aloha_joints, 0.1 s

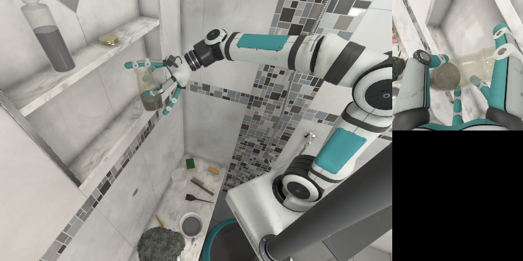R joints -23 -6 110 63 54 17, 472 375 1029, 17 86 -49, 94 -28 -18, 66, tips 0 -42 146, 96 -30 141, 20 31 145, -26 36 146, -89 -29 145. Torso joints 865. Camera -66 466 1400, 61 -30 -74, -41 -91 3
[-0.404, -0.111, 1.912, 1.103, 0.943, 0.291, 0.42, 0.000, -0.042, 0.146, 0.096, -0.030, 0.141, 0.020, 0.031, 0.145, -0.026, 0.036, 0.146, -0.089, -0.029, 0.145, 0.865]

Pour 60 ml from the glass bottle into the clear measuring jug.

[-0.380, -0.068, 1.985, 1.139, 0.937, 0.213, 0.33, -0.001, -0.015, 0.135, 0.090, -0.029, 0.145, 0.016, 0.013, 0.139, -0.012, 0.012, 0.137, -0.089, -0.029, 0.145, 0.865]
